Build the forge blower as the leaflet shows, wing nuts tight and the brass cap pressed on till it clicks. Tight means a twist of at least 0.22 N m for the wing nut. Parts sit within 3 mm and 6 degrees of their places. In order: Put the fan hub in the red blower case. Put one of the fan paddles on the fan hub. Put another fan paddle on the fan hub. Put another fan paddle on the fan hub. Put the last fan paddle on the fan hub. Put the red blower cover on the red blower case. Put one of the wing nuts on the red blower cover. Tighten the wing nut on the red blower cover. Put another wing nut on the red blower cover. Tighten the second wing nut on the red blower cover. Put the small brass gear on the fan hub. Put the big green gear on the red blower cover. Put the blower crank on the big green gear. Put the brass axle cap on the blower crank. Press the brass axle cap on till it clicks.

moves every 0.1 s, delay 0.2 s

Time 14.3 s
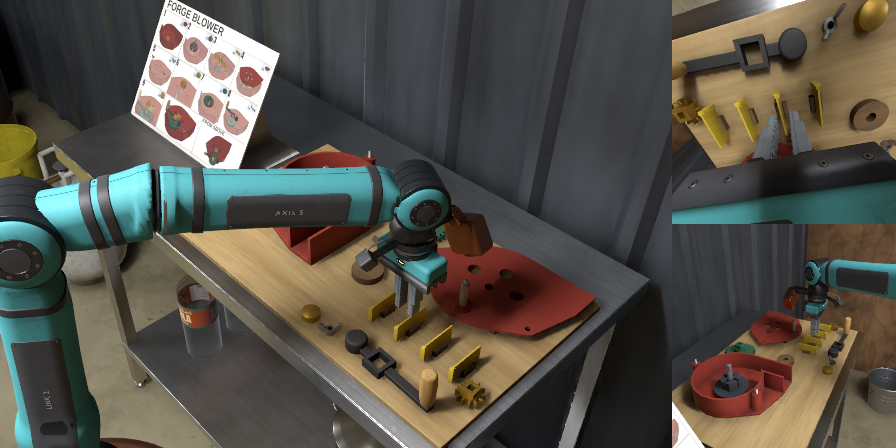C538 R531721470500600500432500574017

hold
hold
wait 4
R498499501
hold
hold
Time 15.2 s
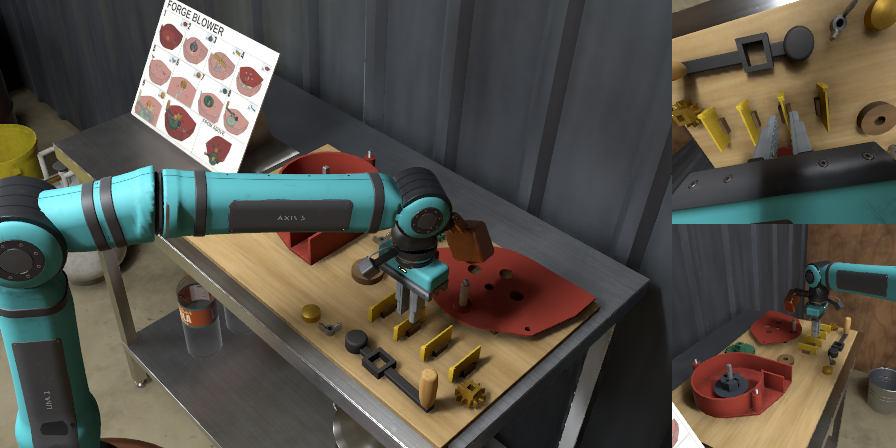C538 R531723470500600500432500574017

hold
R499507500
R499515501
R499519501
R499516501
R499509500
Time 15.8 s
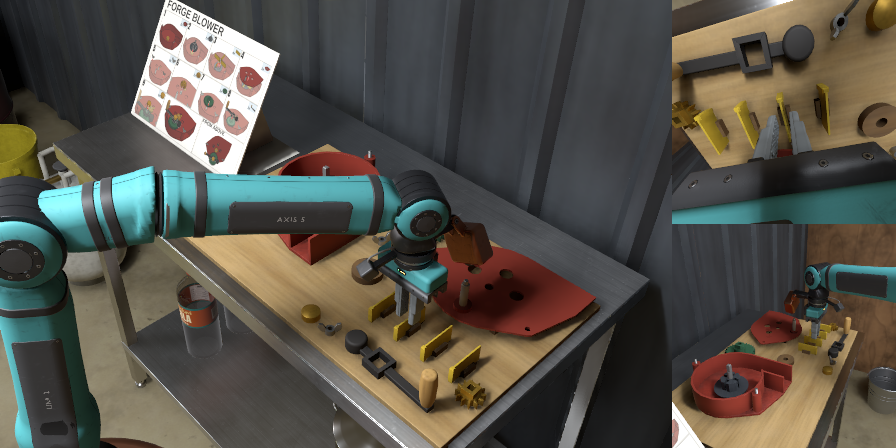C538 R531726470500600500432500574017

hold
R499499500
R499498500500500499483
hold
R499499500
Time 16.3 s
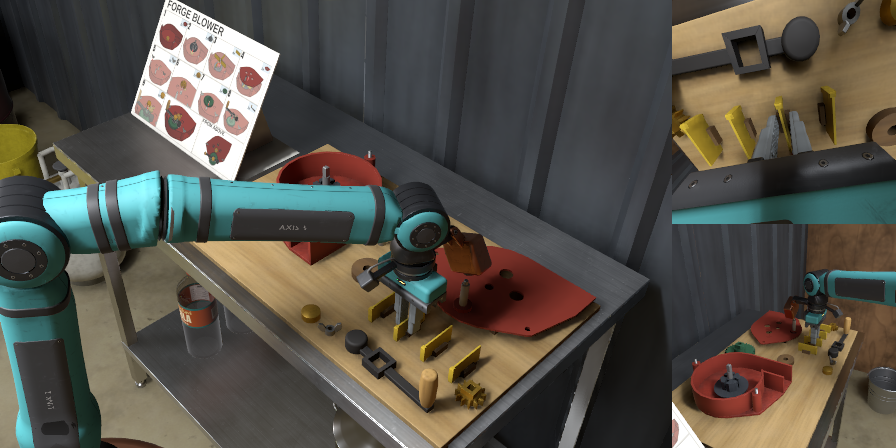C538 R531730471500600500432500574015

hold
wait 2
R499490500
R498480501
R496465507501504500500
R493458516500509500500
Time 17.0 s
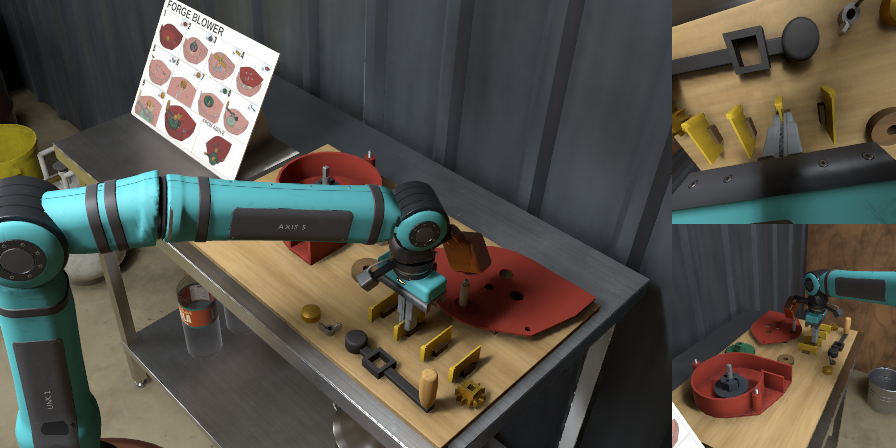C538 R531727471501600500432501574002

R487463534500519500500
R482474549500527500500
R478484560500533500500
R477486564501535500500
R476487564501536500500
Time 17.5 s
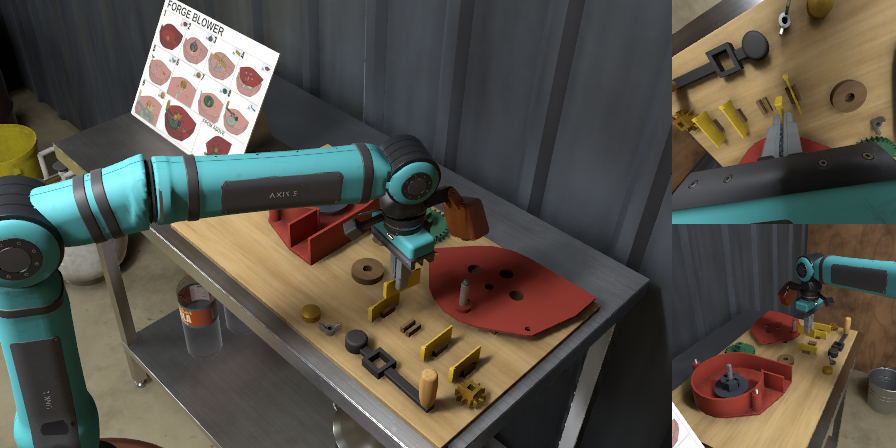C538 R526714486501600500457501590002

R476487564501536500500
R477487563501536500500
R478487564501536500500
R477487563501536500500
R477487563501535501500
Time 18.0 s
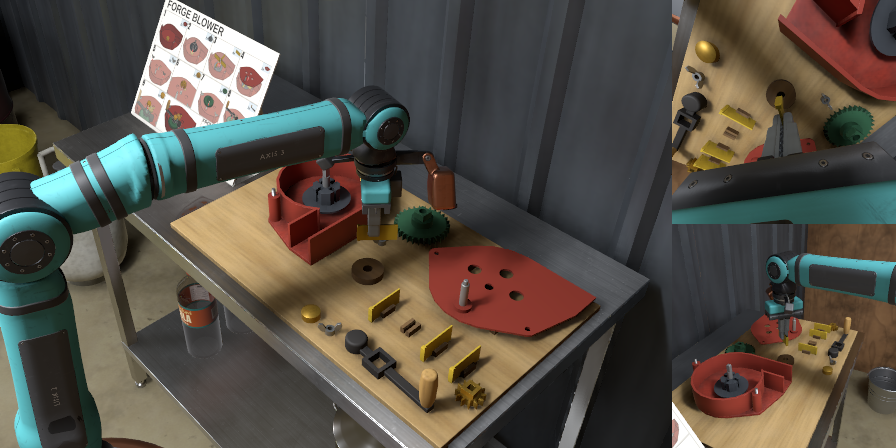C538 R516709514501600500510500599002

R477486563501535501500
R478488563501535501500
R479495560500534500500
R481503553500531500500
R487517536500521500500
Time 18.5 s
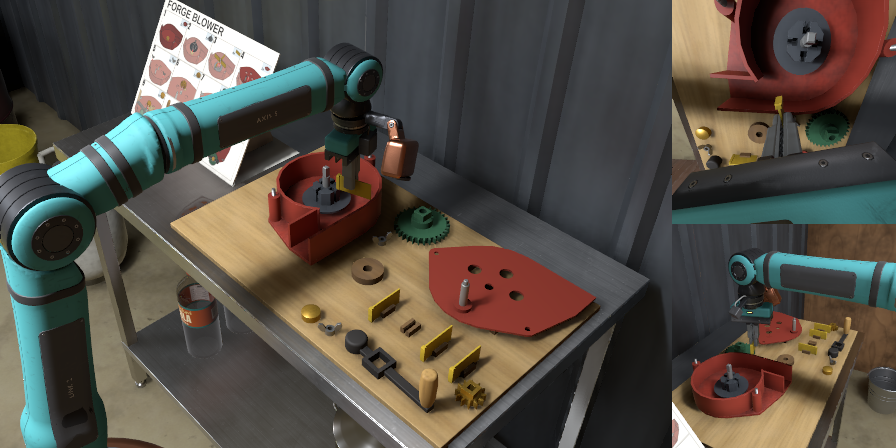C538 R506704542501600500560500580002

R493525517
R498525503
R500517498
R500508498501500500500
R500503499
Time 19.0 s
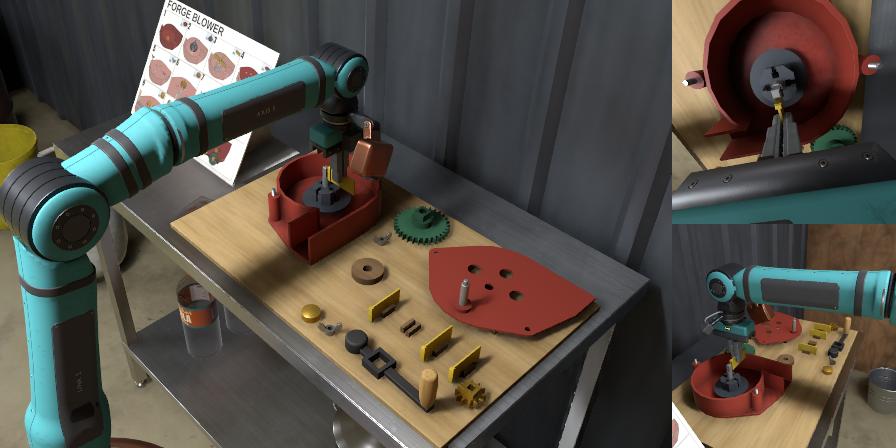C538 R503713551500600500574500568002

R500501499
hold
hold
hold
hold
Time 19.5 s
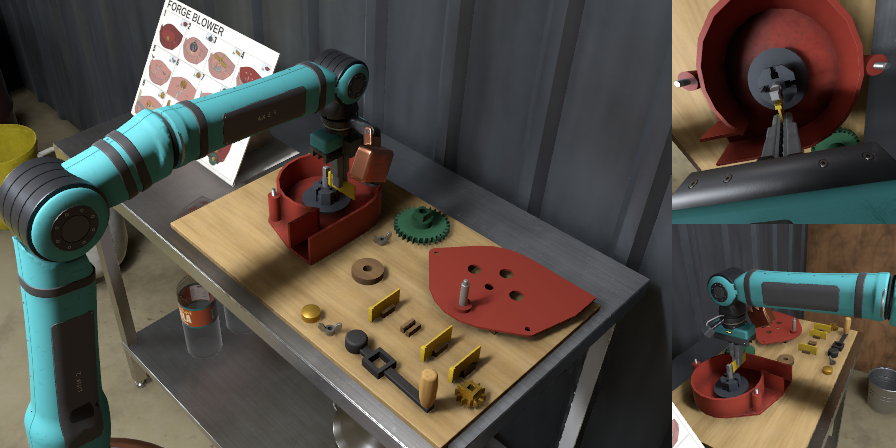C538 R503714551500600500574500568002

hold
hold
R500499498
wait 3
R499500499
R499503500
R499505500
R499505500
R499505499
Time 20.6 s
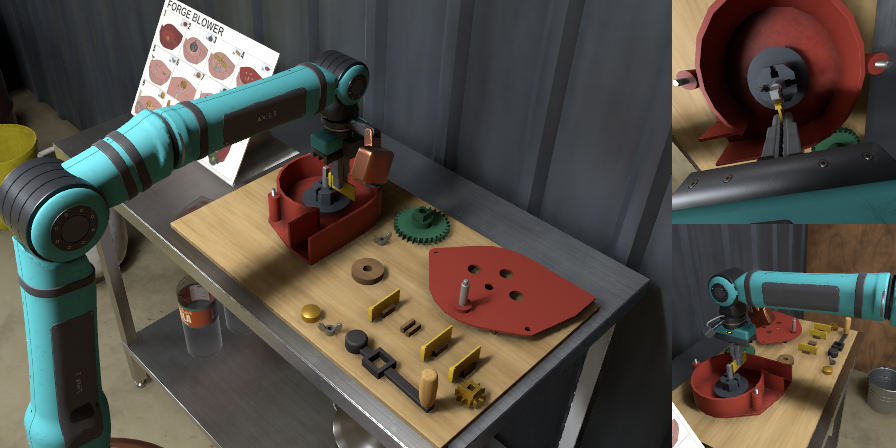C538 R503715551500600500574500568002

R500504499
R500503499
hold
hold
hold
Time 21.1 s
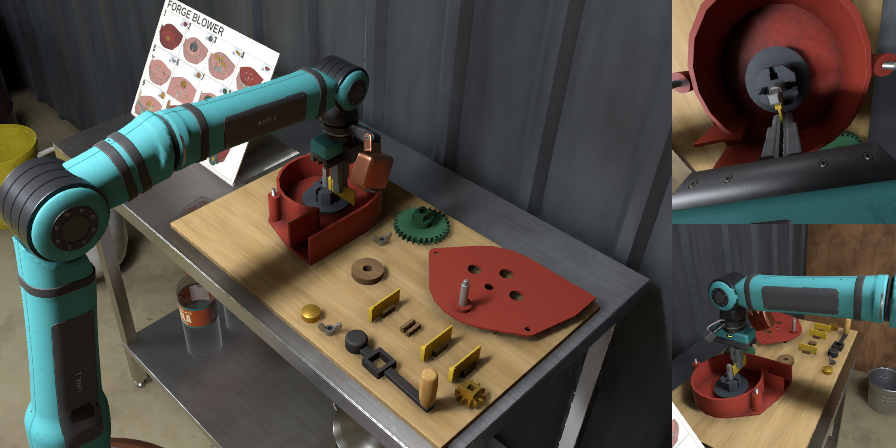C538 R503718551500600500574500568002

R499504499
R499510499
R499513499
R500512499
R500509499
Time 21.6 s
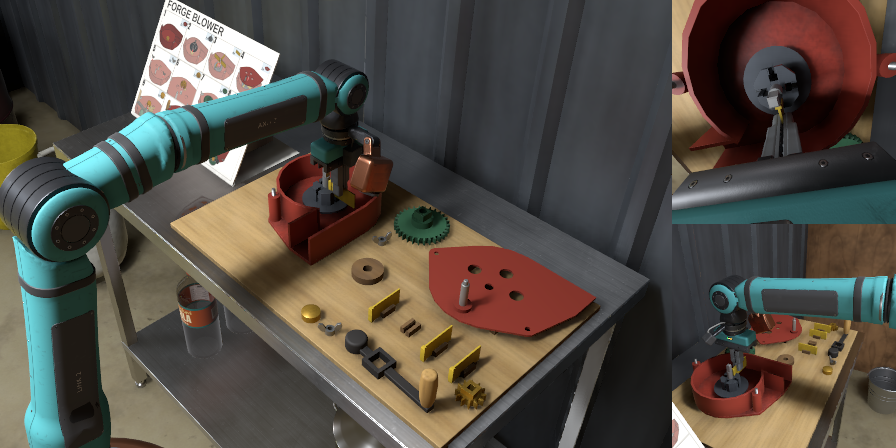C538 R503721551500600500574500568002

R500506499
hold
hold
R499499499
hold
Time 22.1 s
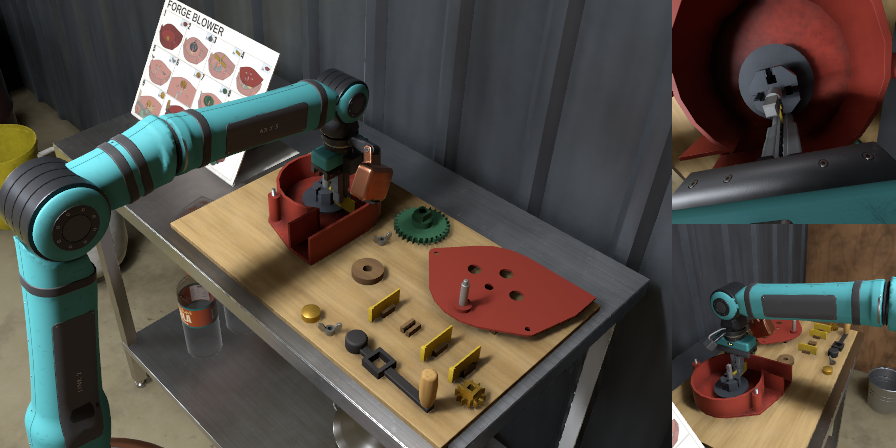C538 R503724551500600500574500568002

hold
R499499499500500500513
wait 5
R500489499
R500479497500501500500
R503469490500505500500
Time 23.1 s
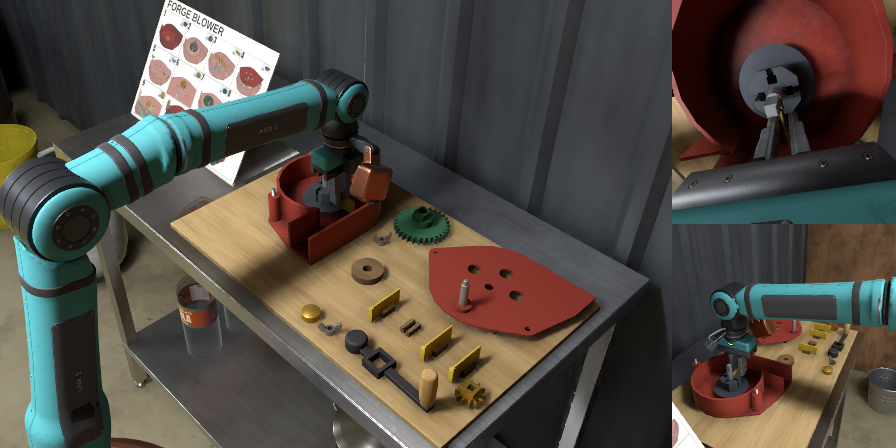C538 R503724551500600500574500568015

R508467479500510500500
R514477464500517500500
R519490451500523500500
R523500443500527500500
R524503440500529500500
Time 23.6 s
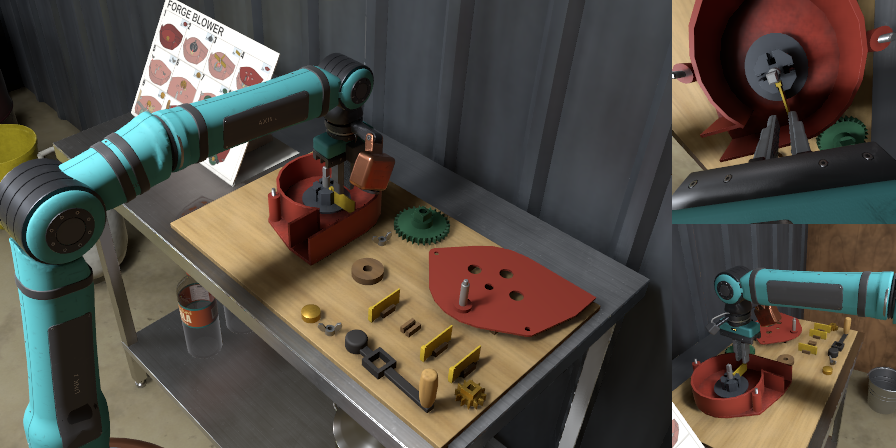C538 R507713543500600500582500557015

R524504441500529500500
R523504441500529500500
R523504441499528500500
R523504441499528500500
R524504441499528499500
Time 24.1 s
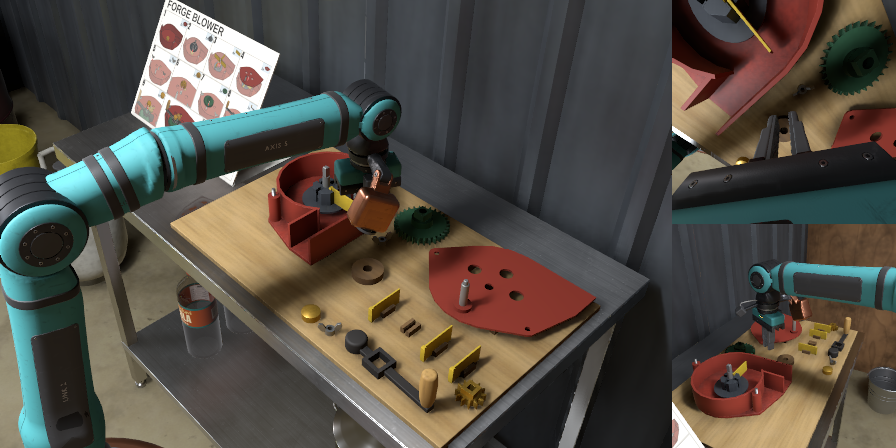C538 R517715518500600501599500517015

R523504441499529499500
R523504441499529500500
R523504441500529500500
R524504441500529500500
R524504442499528500503
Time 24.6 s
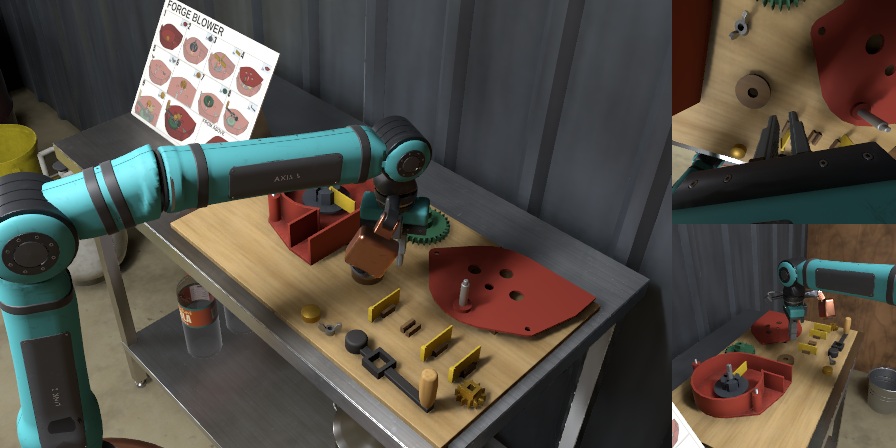C538 R528717492500600500596500473015

R523504443499528500500
R522504446499527500500
R518504453499523499500
R513505464499518499500
R507506479
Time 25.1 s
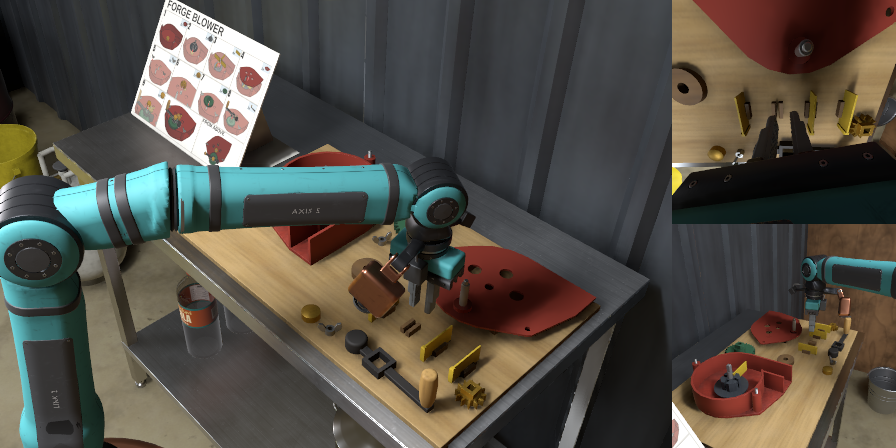C538 R539719467500600501576501435018

R503507491500504500500
R500506498
R499504500
hold
hold
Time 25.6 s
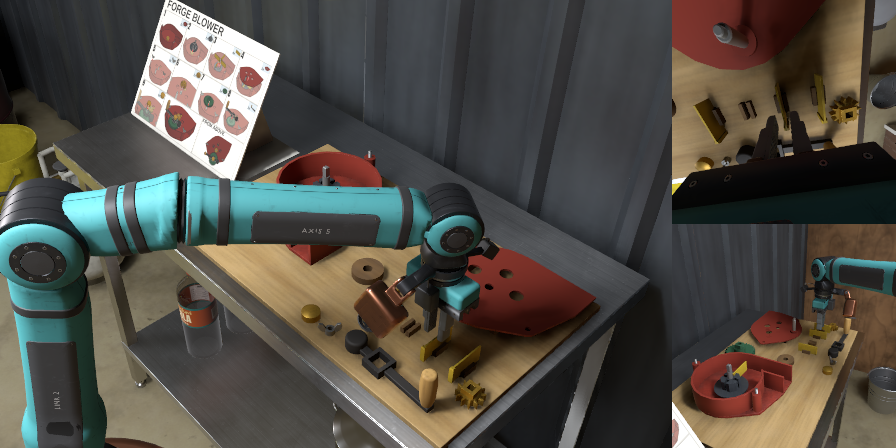C538 R542722459500600500568500426018

hold
hold
R499499501
R498499502
hold
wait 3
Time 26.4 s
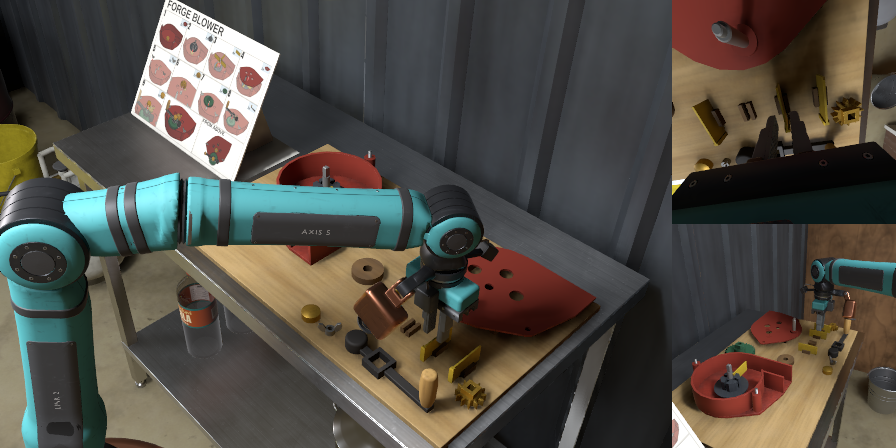C538 R541723459500600500568500427018

R498507501
R498515501
R498519500
R499516500
R499509500
hold
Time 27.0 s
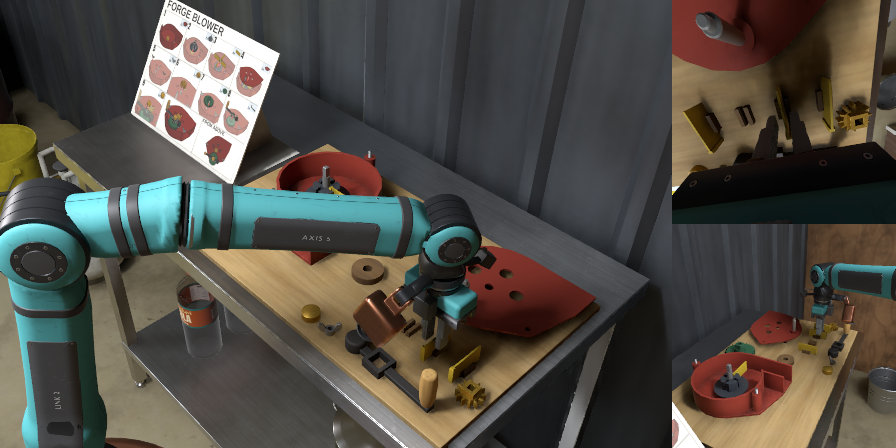C538 R541729459500600500568500427018

hold
R499499500500500500482
hold
hold
hold
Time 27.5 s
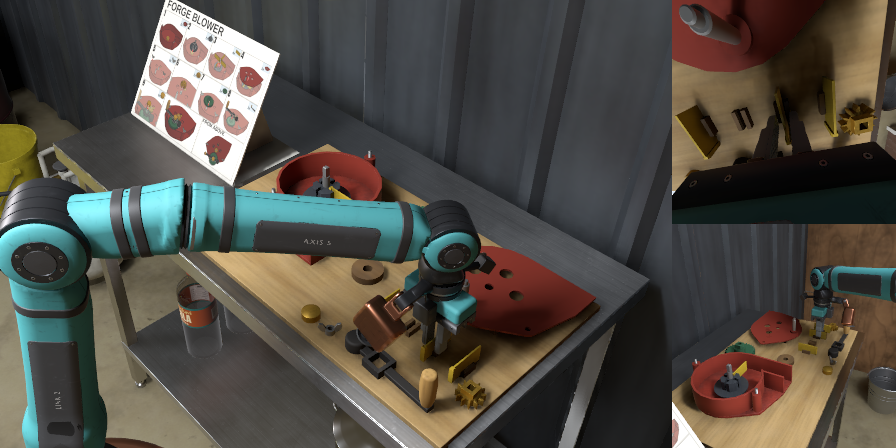C538 R541730460500600500568500427003

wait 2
R499490500
R498480501
R495467507500494500500
R490461514500487500500
R484467525500476499500
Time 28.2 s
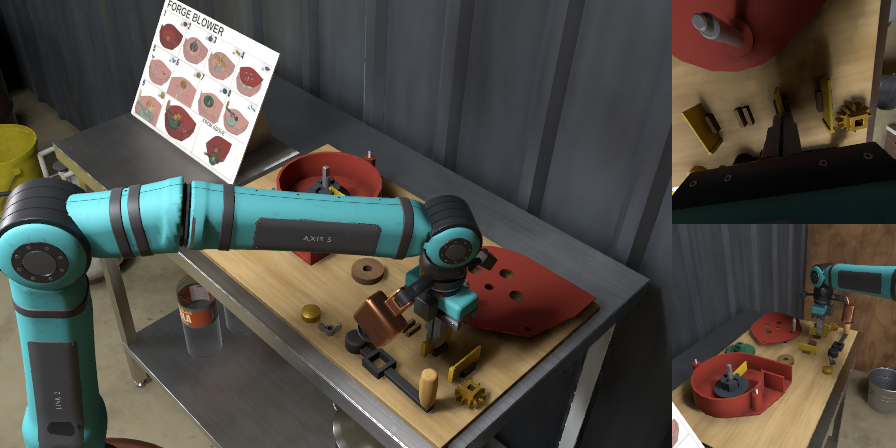C538 R541725460500600500569500428002

R480478533500468499500
R477488539500463500500
R476491540500461500500
R476492540500461500500
R475491540500461500500
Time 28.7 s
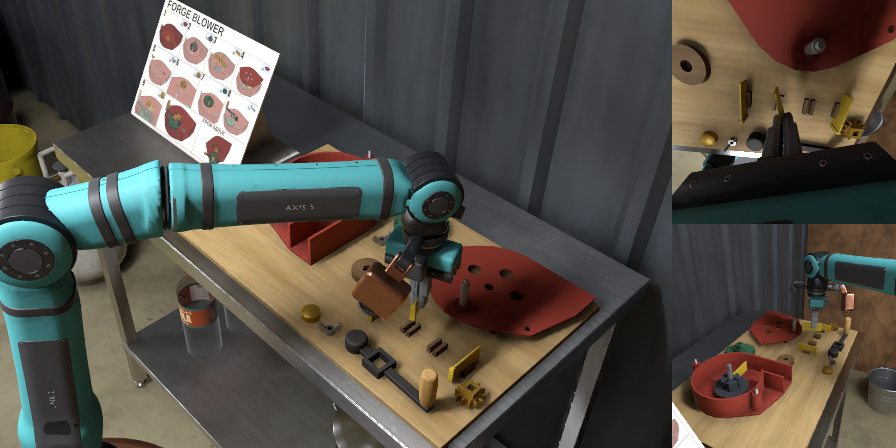C538 R533715474500600500594500466002

R475491540500461500500
R476492541500461500500
R476492540501461500500
R477492540501461500500
R476491539501462500500
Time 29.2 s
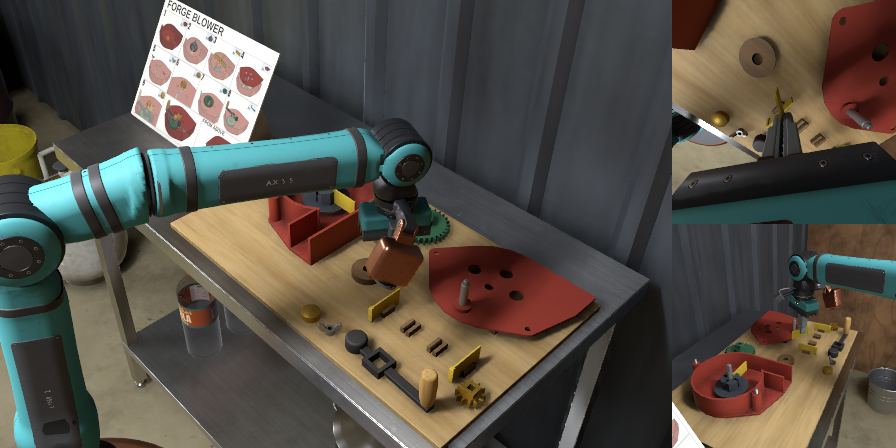C538 R523712492500600499597500526002

R476491540500462500500
R476492540500461500500
R476492540500461500500
R476492540501461500500
R476491539501461500500
